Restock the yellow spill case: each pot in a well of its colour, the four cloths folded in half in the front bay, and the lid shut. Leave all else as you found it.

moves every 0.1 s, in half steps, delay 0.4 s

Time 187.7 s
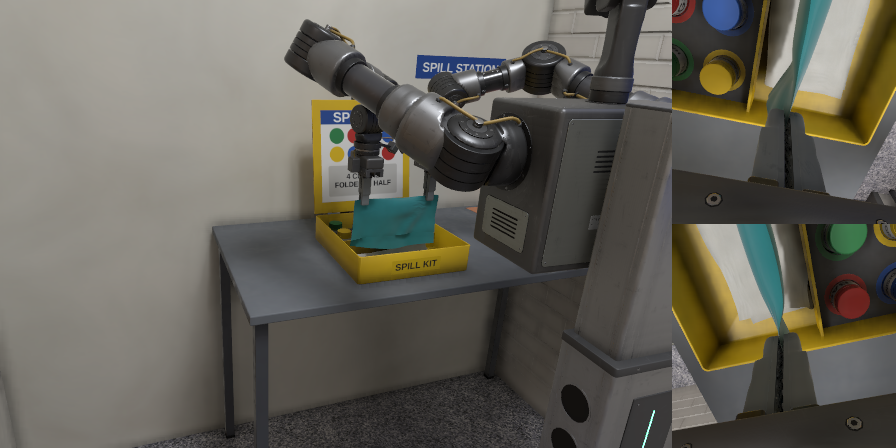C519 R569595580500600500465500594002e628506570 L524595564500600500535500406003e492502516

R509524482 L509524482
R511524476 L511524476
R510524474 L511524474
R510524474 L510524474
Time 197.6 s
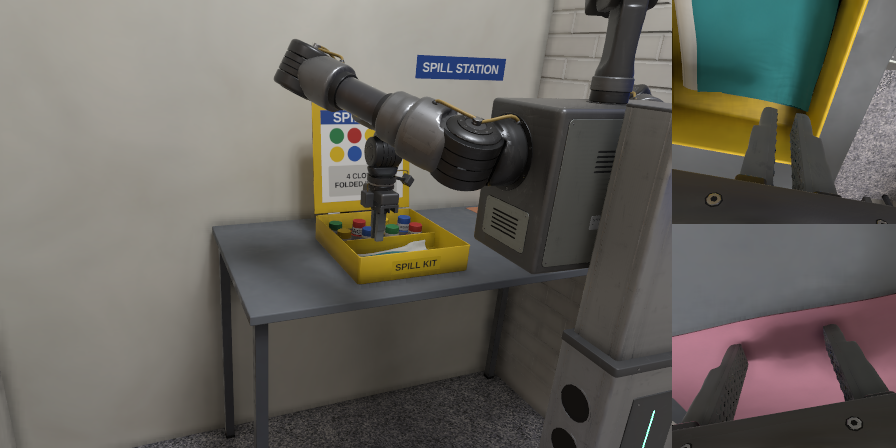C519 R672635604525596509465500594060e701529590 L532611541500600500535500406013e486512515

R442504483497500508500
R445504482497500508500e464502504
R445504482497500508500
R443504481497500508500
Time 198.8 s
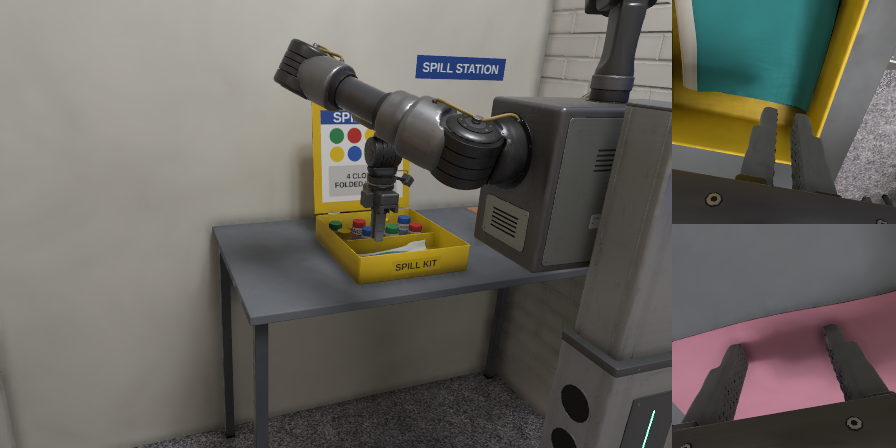C519 R641635595514599505465500594060e682531593 L532611541500600500535500406013e486511515

R442502483e463506497
R442504483498500506500e461508496
R447502483498500506500
R445504482497500508500
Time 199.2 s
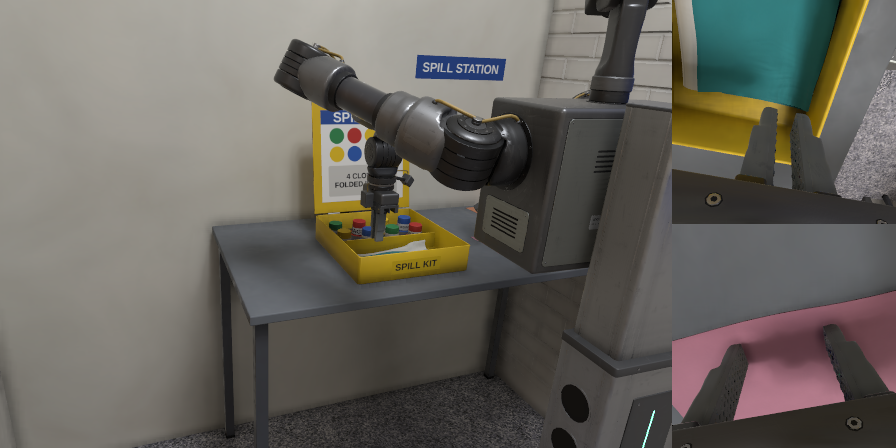C519 R631635592510599504465500594060e675532592 L532611541500600500535500406013e486512515

R447502483497500508500
R446502485498500506500
R446502485498500506500
R447502483498500506500
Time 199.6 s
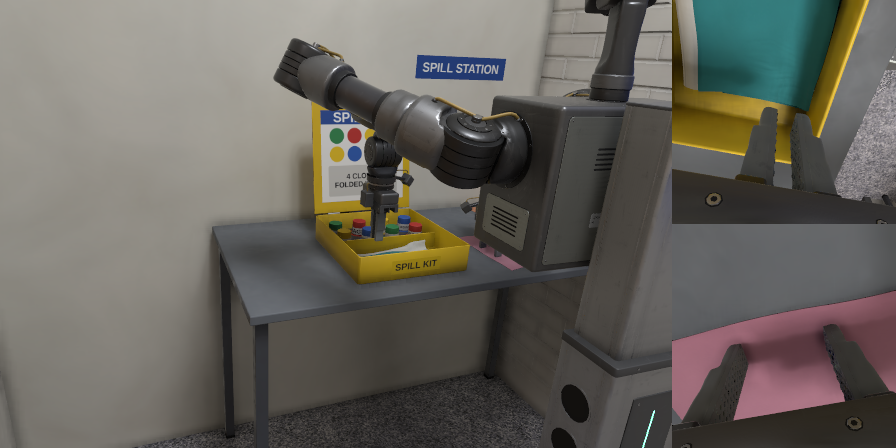C519 R620635589507600503465500594060e667533592 L532611541500600500535500406013e486511515

R454502486498500506500
R462502488498500506500
R477502492
hold
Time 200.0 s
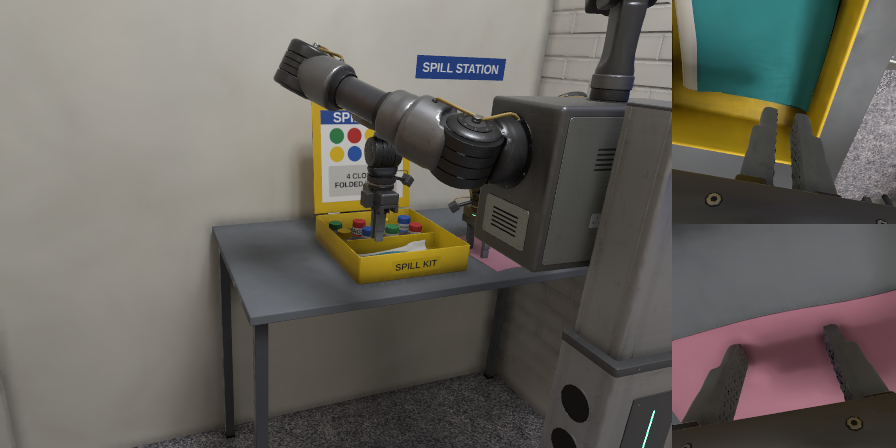C519 R610635587503600501465500594060e660535591 L532611542500600500535500406013e486511515

hold
hold
R498492499 L509492505500500500540
R500482500 L519484513500500500540
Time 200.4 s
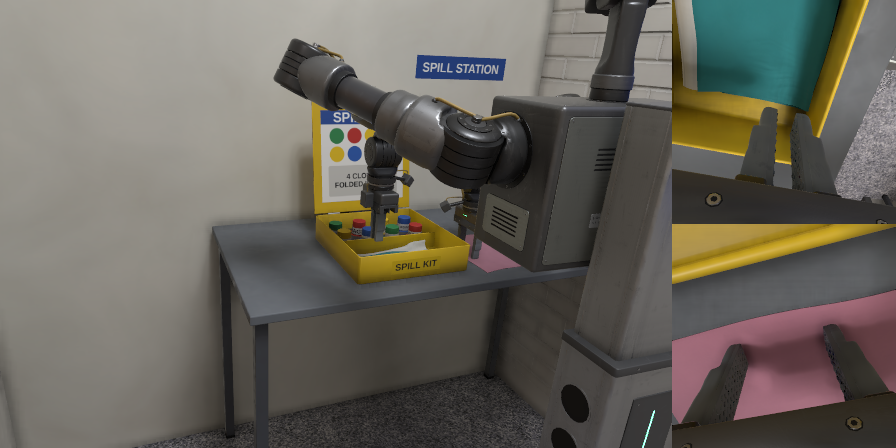C519 R603635584500600500465500594060e655536590 L532611541500600500535500406013e486511515

R505470504 L534474525500500500540
R512462507 L548468532500500500540
R526464511e526466503 L563472544500500500532e555474543
R541474521 L576480553e569482555
R554486526 L585492558e576494561
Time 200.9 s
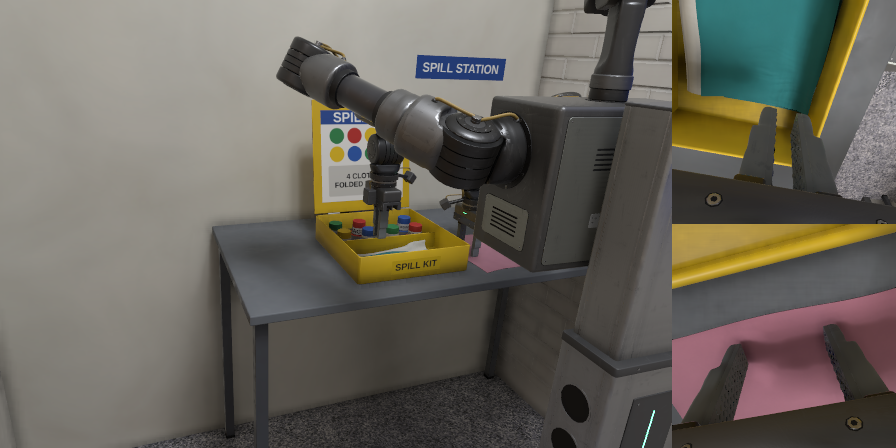C519 R602633584500600500465500594060e656535590 L534609543500600500535500406021e488510516

R559492530 L587498559e580500561
R562494533 L589502560e583504558
R563494531 L587502559e583506551
R565494532 L587502559e585508548
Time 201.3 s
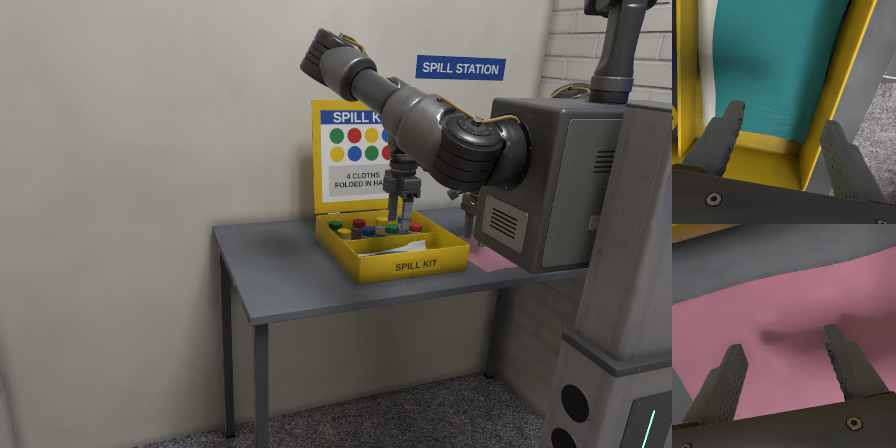C519 R608627587500600500465500594060e661529590 L548604553500600500535500406060e499506525

R565496532 L587502559e587510542
R565496532 L587502559e589510536
R563496531 L586502561e593512531
R561496531 L587502559e594514528
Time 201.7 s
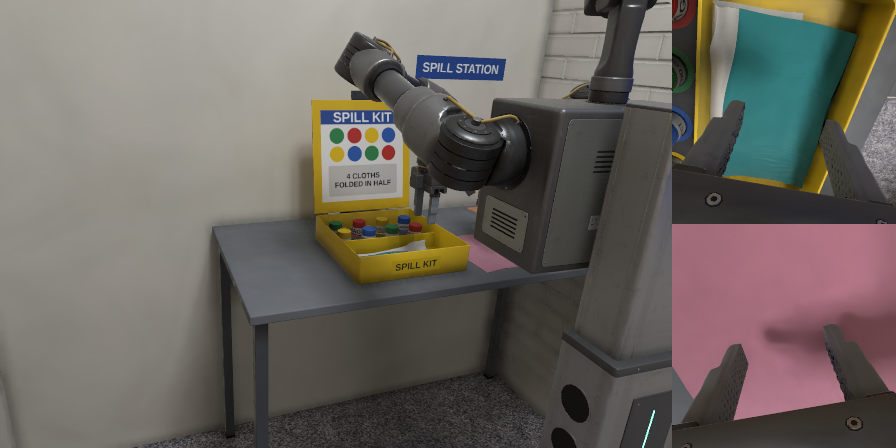C519 R622625594499600500465500594060e674527592 L567604565500600499535499406060e517506537

R556500527 L582506555e594520523
R547506523 L568522546e581528518
R536512519 L553538536
R523520513 L534554523503500499500
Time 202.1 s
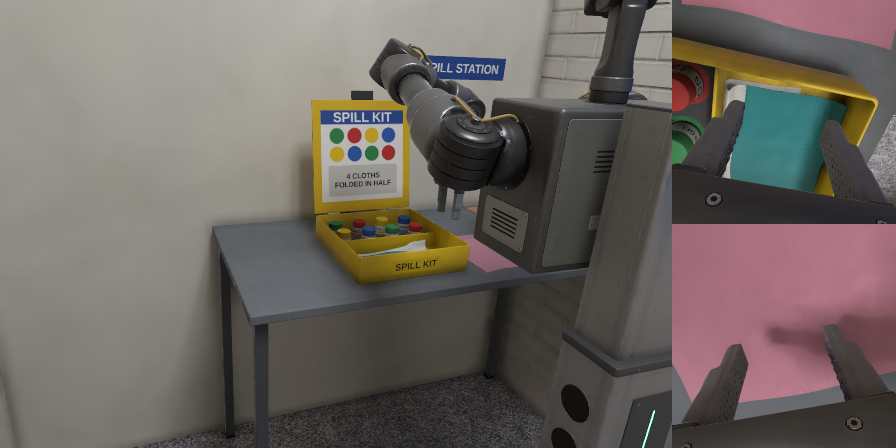C519 R634625599499600500465500594060e687526592 L583604576500600499535499406060e536509545

R512526507 L519564513
R504528501 L509568505
R500526500 L506564502
R498522499 L504550501
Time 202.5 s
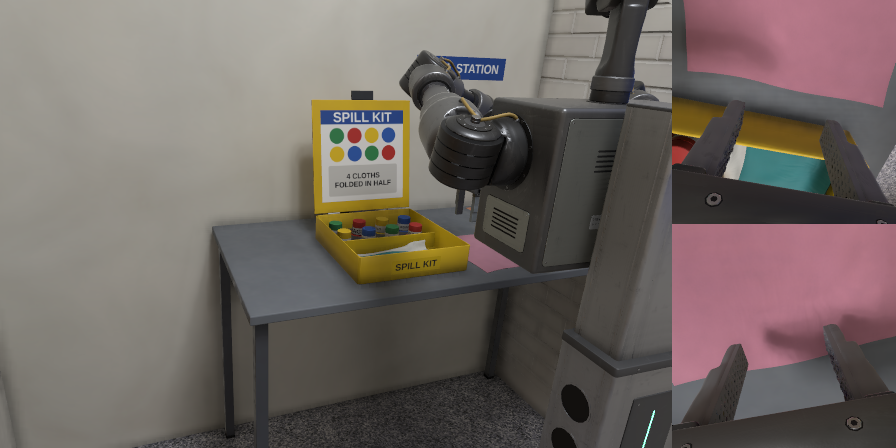C519 R645626605499600500465500594060e695526591 L599610586500600499535499406060e554514549

R500516500 L504536501
R500508500 L502518501
hold
L500500500
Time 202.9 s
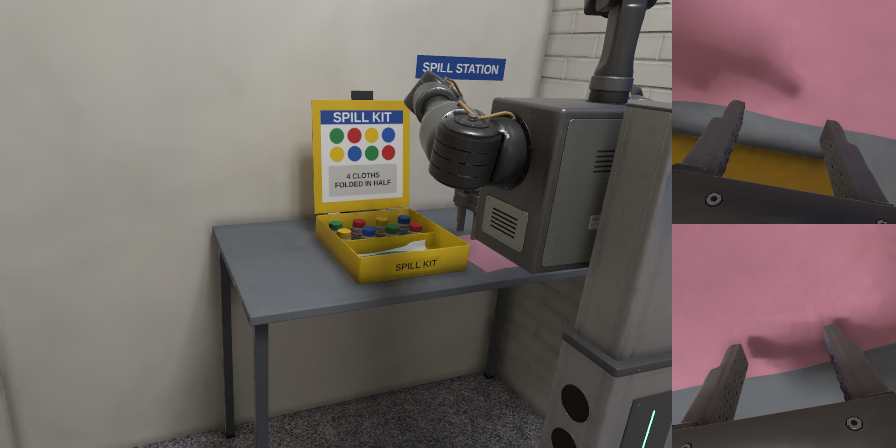C519 R646632605500600500465500594060e696530591 L601623587500600500535500406060e559525551

hold
hold
R498504499
R499508497
R501510498
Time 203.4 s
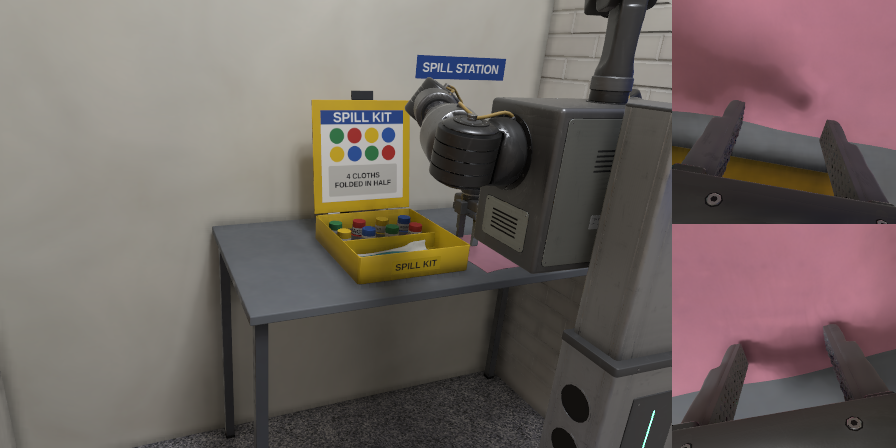C519 R646634605500600500465500594060e696532591 L602627588500600500535500406060e560529552

R501510498
R500506500
hold
hold
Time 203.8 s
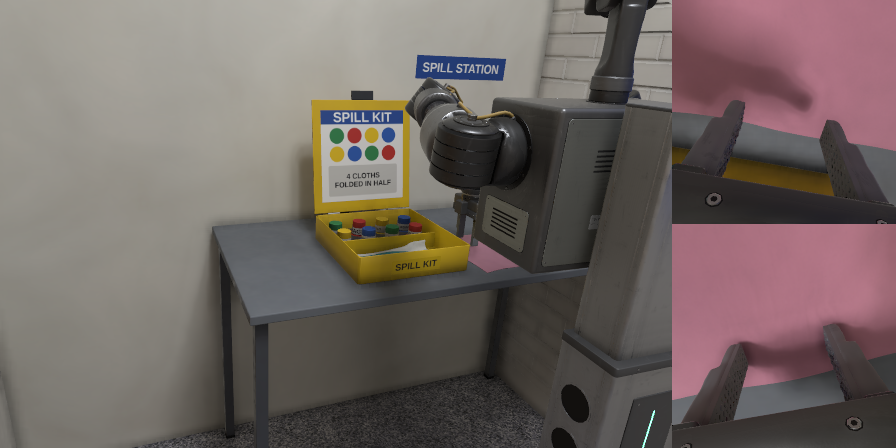C519 R646635605500600500465500594060e696532591 L602627588500600500535500406060e560529552

R500504500500500500497
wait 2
R500504500500500500497
hold
R500504500500500500497
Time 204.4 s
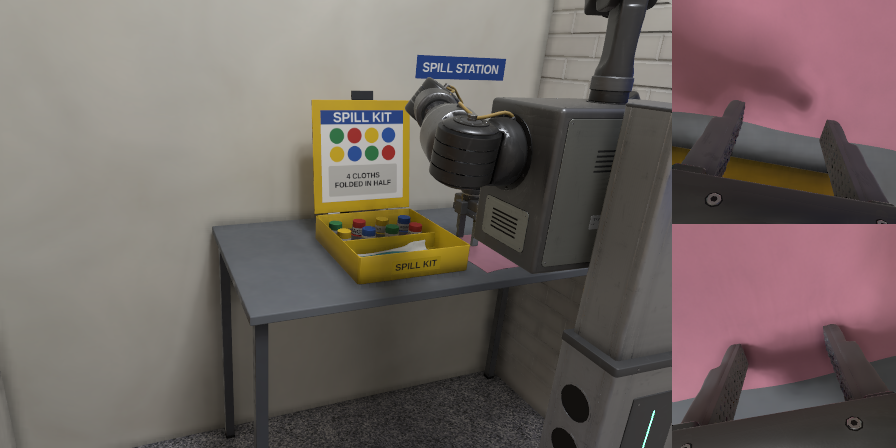C519 R646635605500600500465500594060e695533591 L602627588500600500535500406060e560529552

hold
R500502500500500500497
hold
R500504500500500500497
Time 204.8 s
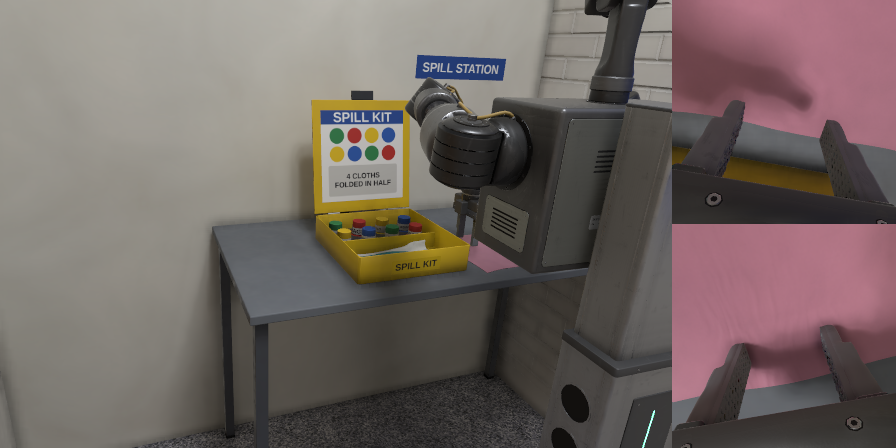C519 R646635605500600500465500594055e695533591 L602627587500600500535500406060e560529552

hold
R500502500500500500497
hold
R500504500500500500497
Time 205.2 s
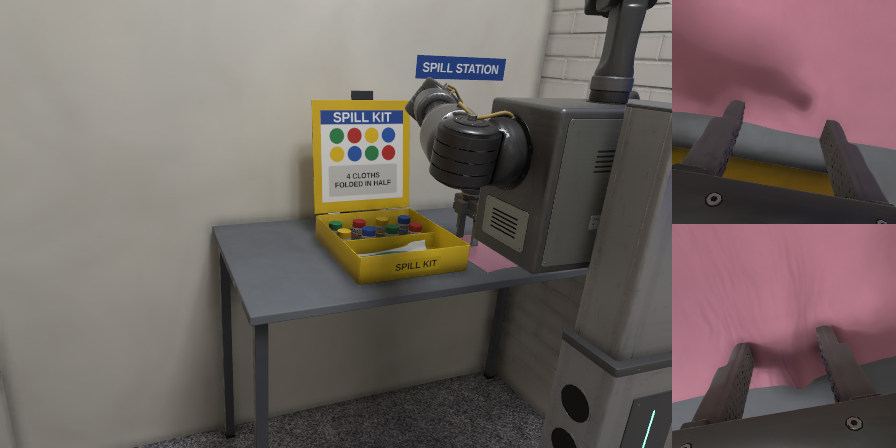C519 R646635605500600500465500594050e695533591 L602627588500600500535500406060e560529552

hold
R500502500500500500497
hold
R500504500500500500497
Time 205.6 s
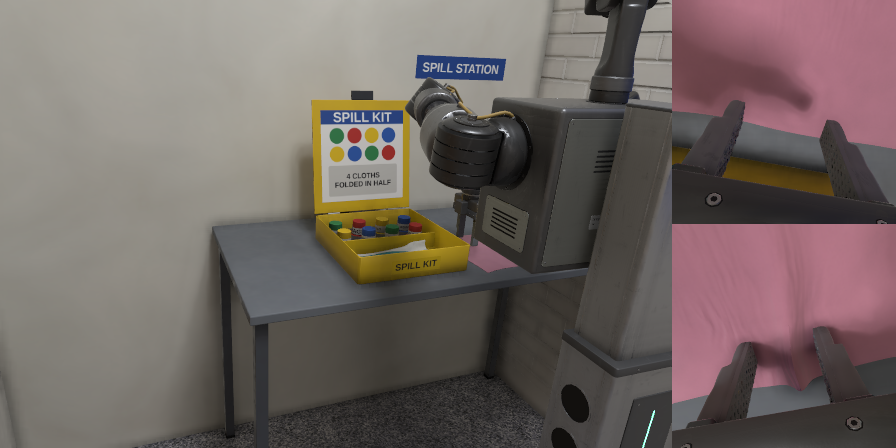C519 R646635605500600500465500594045e695533591 L602627587500600500535500406060e560529552

hold
R500502500500500500497
hold
R500504500500500500497
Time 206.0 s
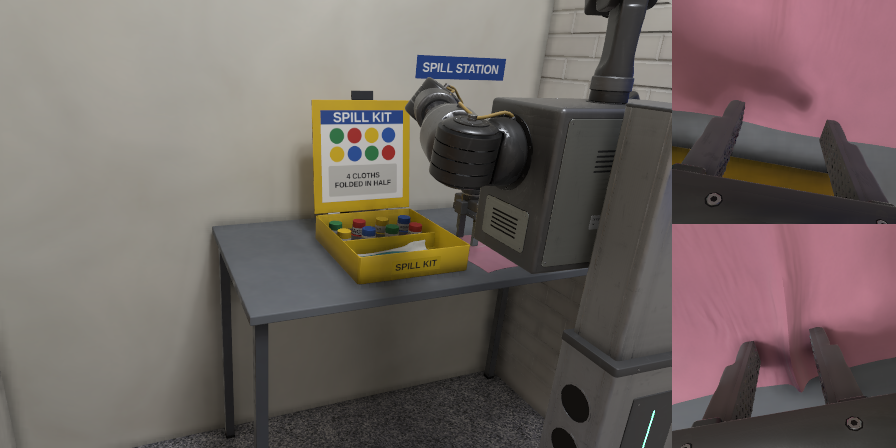C519 R646635605500600500465500594040e695533591 L602627588500600500535500406060e560529552

hold
R500502500500500500497
hold
R499504502499500502497
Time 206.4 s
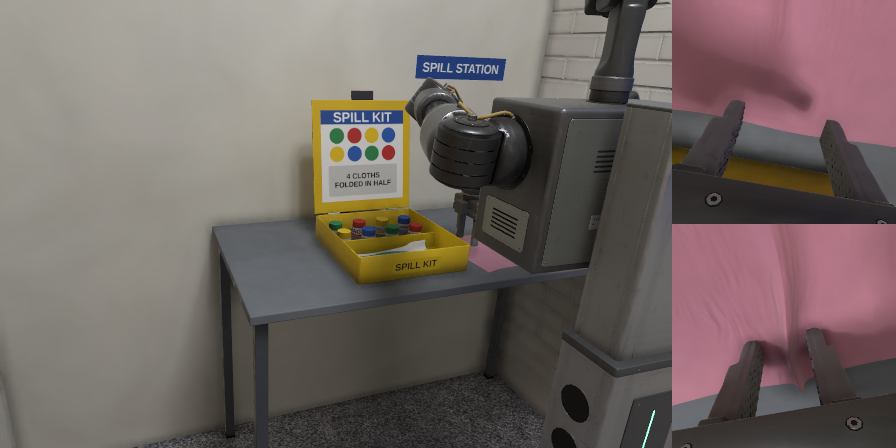C519 R646635605500600500465500594035e695533591 L602627588500600500535500406060e560529552

hold
R500502500500500500497
hold
R500504500500500500497
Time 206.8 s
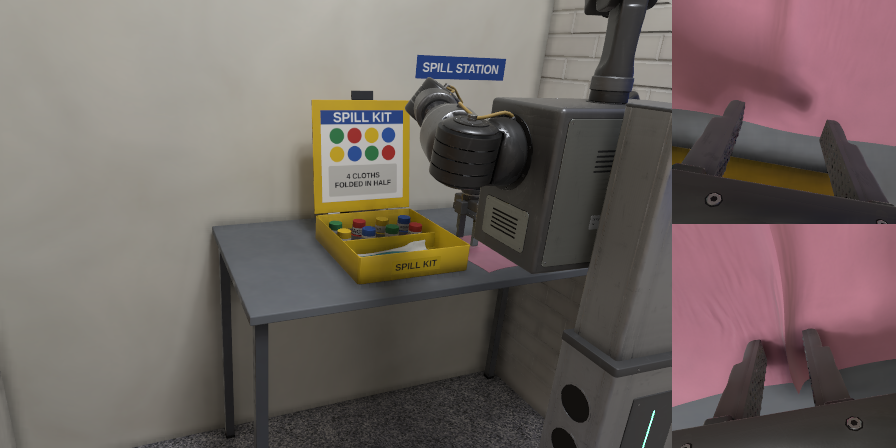C519 R646635605500600500465500594030e695533591 L602627588500600500535500406060e560529552

hold
R500502500500500500497
hold
R500504500500500500497
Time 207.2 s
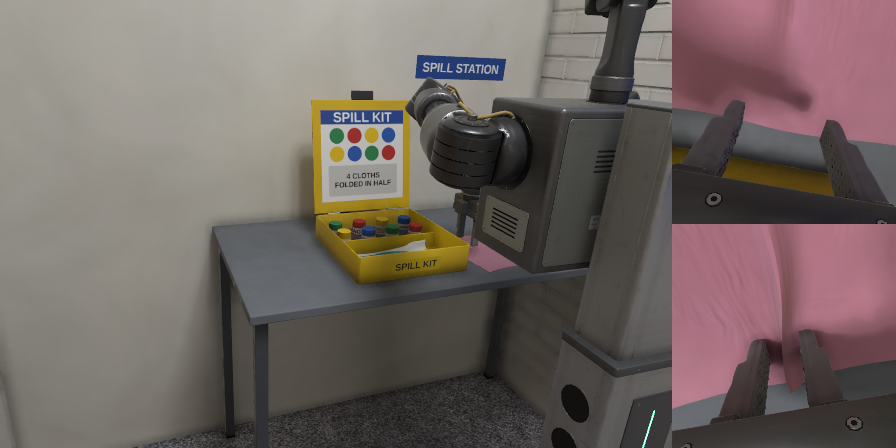C519 R646635605500600500465500594025e695533591 L602627588500600500535500406060e560529552

hold
R500504500500500500497
L500500500
R500504500500500500497
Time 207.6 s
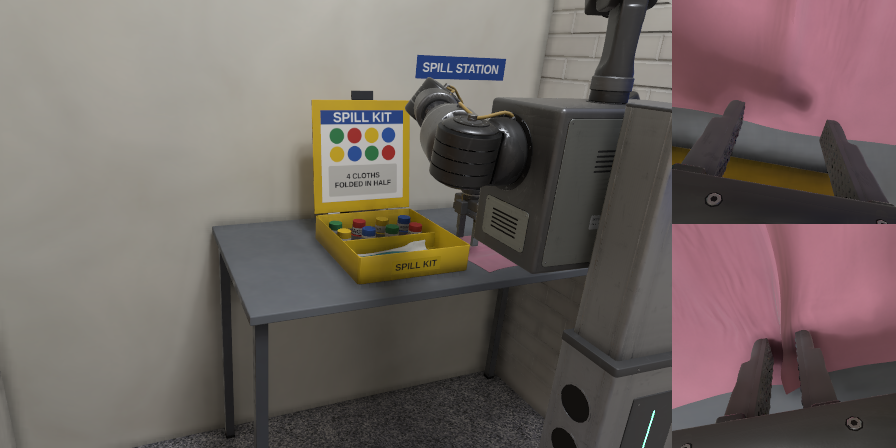C519 R646635605500600500465500594019e695533591 L602627588500600500535500406060e560529552

hold
hold
hold
hold
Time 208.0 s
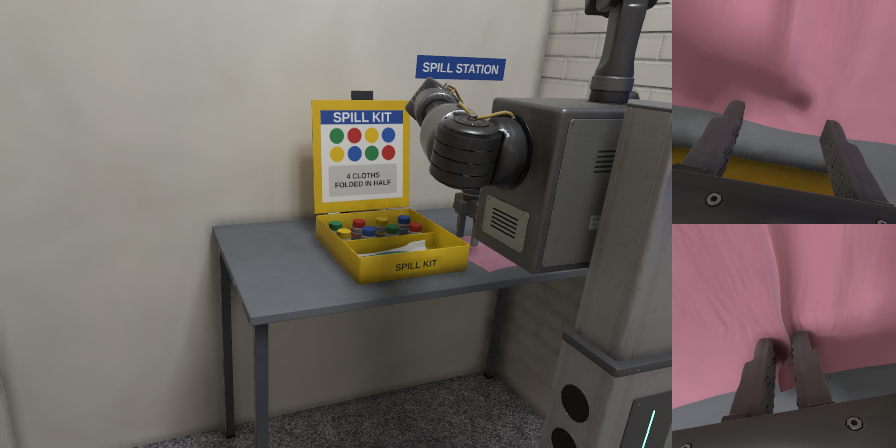C519 R646635605500600500465500594015e695533591 L602627587500600500535500406060e560529552

R500504500500500500496
hold
R501504503500500500497
hold
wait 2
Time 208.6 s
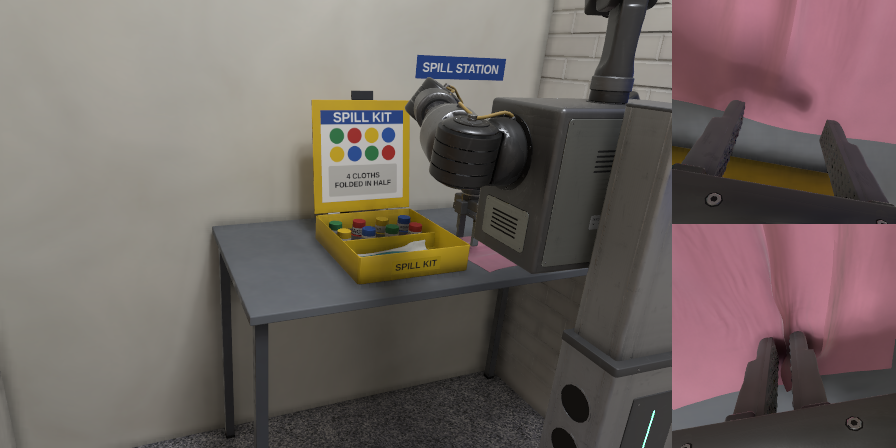C519 R646635605500600500465500594011e695533591 L602627587500600500535500406060e560529552

R500504500500500500497
L500502500
L499512502
L499524502
L499530502e504532501
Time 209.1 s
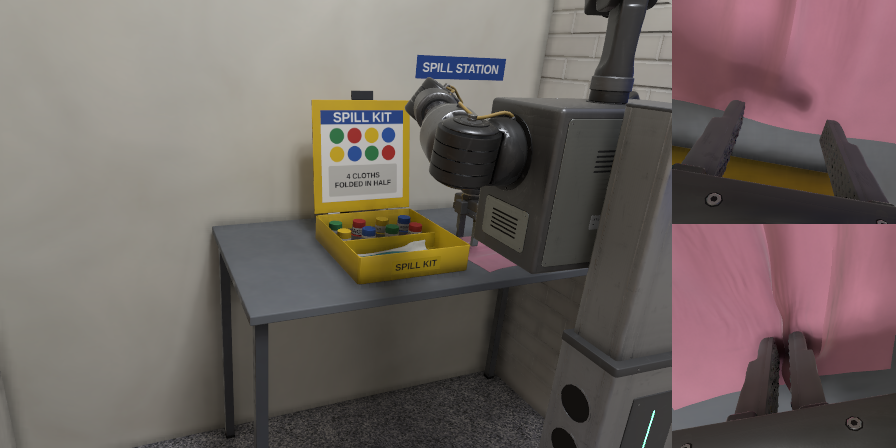C519 R646635605500600500465500594010e695533591 L602627587500600500535500406060e560529552

L499532502e499534504
L499526502
L499518502
L500512500
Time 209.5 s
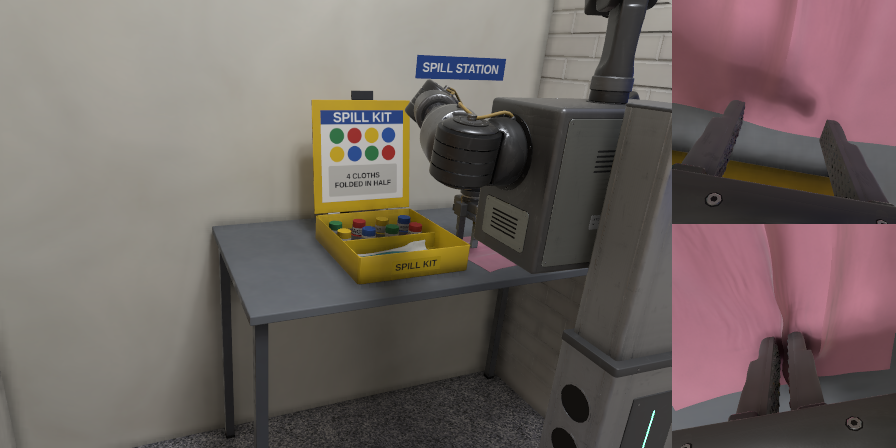C519 R646635605500600500465500594008e695533592 L602629588500600500535500406060e560531552

L500510500
hold
hold
hold
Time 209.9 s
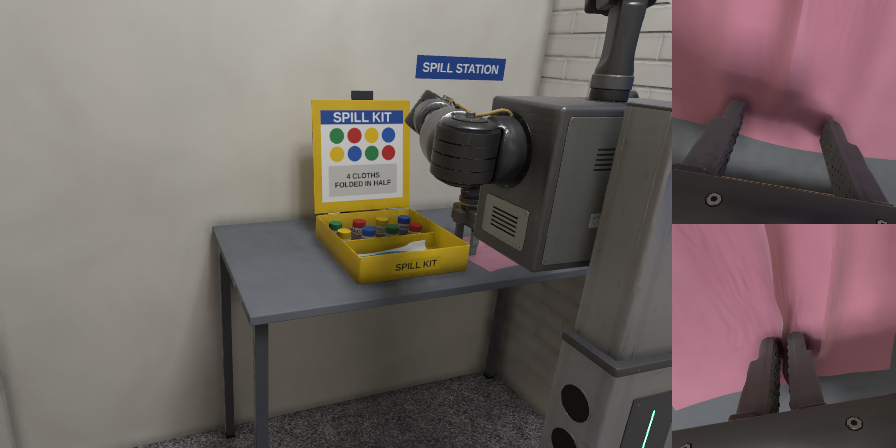C519 R646635605500600500465500594008e695533592 L602635588500600500535500406060e560536552

L500504500500500500497
L500504500500500500508
L500504500500500500497
hold
L499504502500500500497
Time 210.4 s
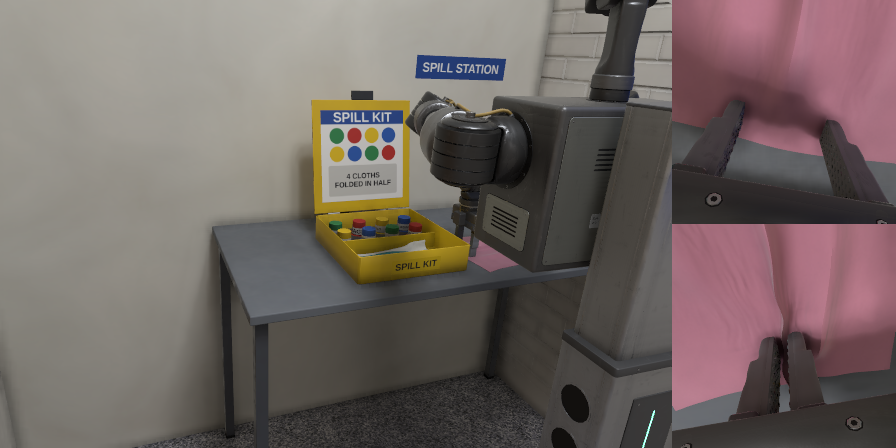C519 R645635605500600500465500594008e695533592 L602635588500600500535500406060e560537552

hold
L499504502500500500497
hold
L500504500500500500497
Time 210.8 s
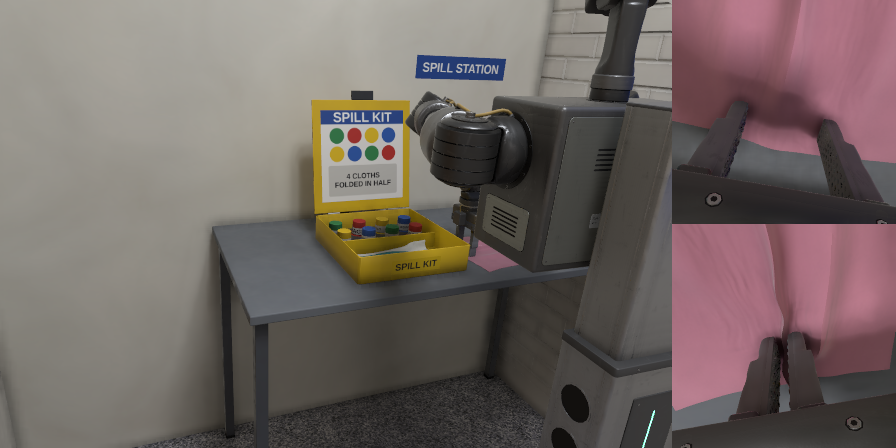C519 R645635605500600500465500594008e695533592 L602635588500600500535500406056e561537552

hold
L500504500500500500497
hold
L499504502500498500497
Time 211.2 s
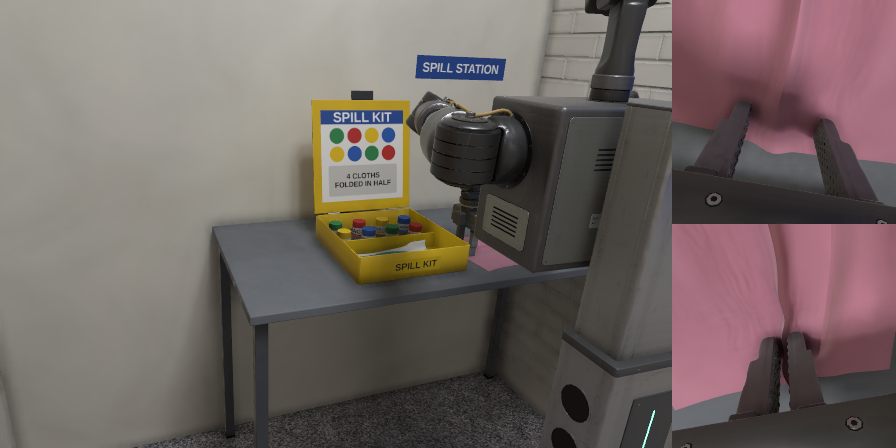C519 R645635605500600500465500594008e695533592 L602635588500600500535500406051e561537552

hold
L500504500500500500497
hold
L498504499500500500497
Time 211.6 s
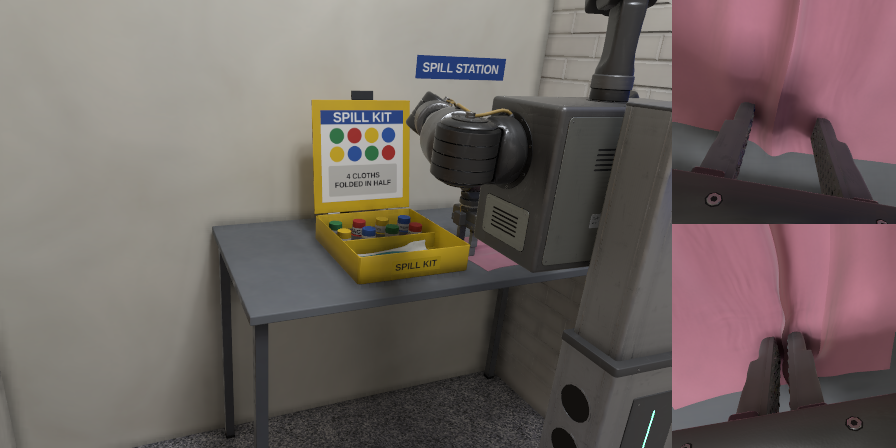C519 R645635605500600500465500594008e695533592 L602635588500600500535500406046e561537552

hold
L497504501500500500497
hold
L497504501500500500497
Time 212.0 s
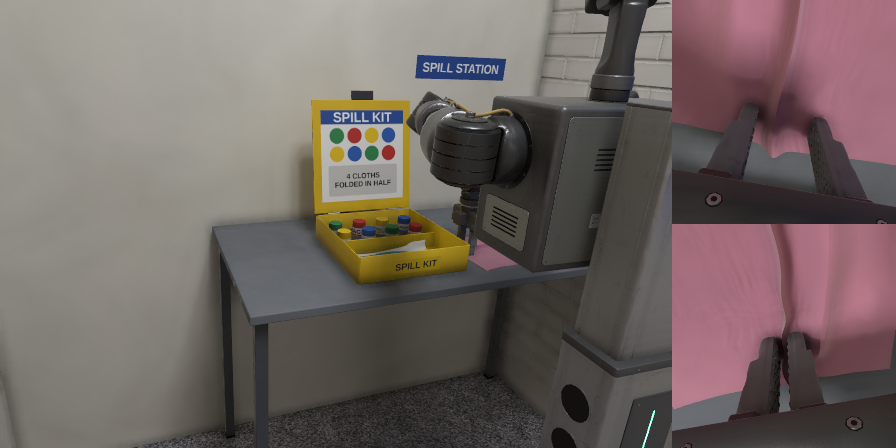C519 R645635605500600500465500594008e695533592 L602635588500600500535500406040e561537552

hold
L499504502500500500497
hold
L498504499500500500497
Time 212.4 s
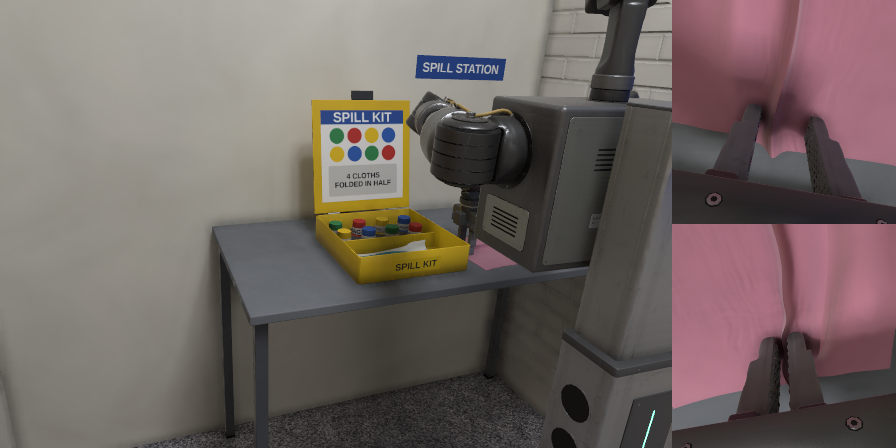C519 R646635605500600500465500594008e695533592 L602635588500600500535500406035e561537552

hold
L498504499500500500497
hold
L499504502500498500497
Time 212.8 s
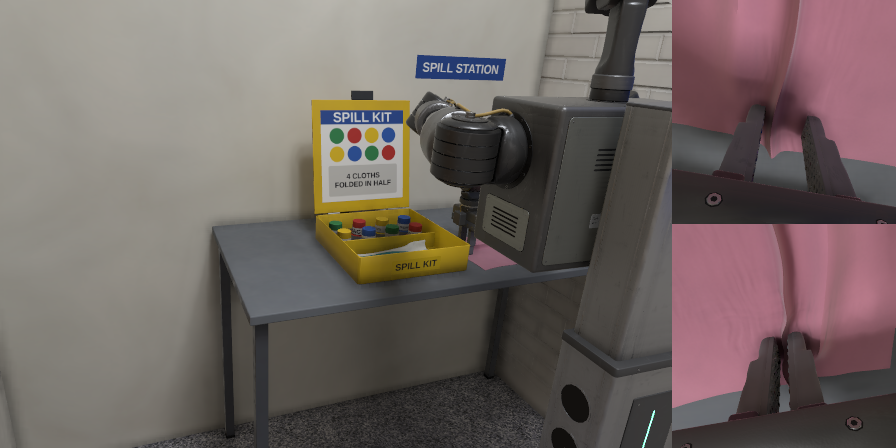C519 R645635605500600500465500594008e695533592 L602635588500600500535500406030e561537552

hold
L497504501500500500497
hold
L497504501500500500497
